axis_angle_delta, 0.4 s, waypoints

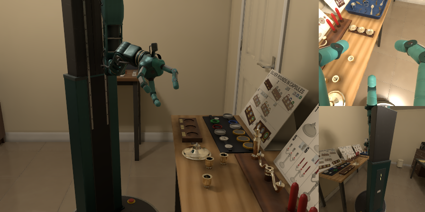R 464 -115 316, 74 -34 -57, -63 -64 -43, 90, tips 0 -54 152, 46 27 153, -46 27 153. Base. Camera 1160 -818 602, -67 67 -32, 71 71 0

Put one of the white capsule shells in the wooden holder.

position: -0.1 0.0 0.0; rotation: -0.54 -0.71 0.46 0.1; gripper: 9.1; thumb: 0.0 0.0 0.0; index: 0.1 0.0 0.0; middle: -0.1 0.0 0.0
base: 3.0 0.2 6.8
